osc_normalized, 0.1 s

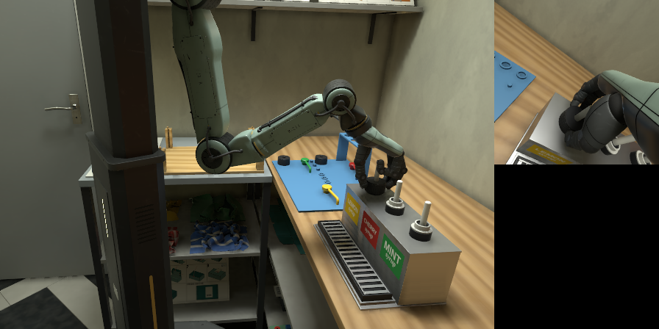R 440 -309 167, 4 -2 -100, 86 -51 4, 44, tips 16 25 148, 32 88 150, 9 89 150, -13 49 76. Base. Camera -309 -800 533, 53 77 -37, 83 -56 3

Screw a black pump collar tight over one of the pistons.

[-0.004, -0.004, 0.000, 0.000, -0.001, -0.201, 0.51, 0.000, 0.000, 0.000, 0.000, 0.000, 0.000, 0.000, 0.000, 0.000, 0.000, 0.000, 0.000, 0.000, 0.000, 0.000]
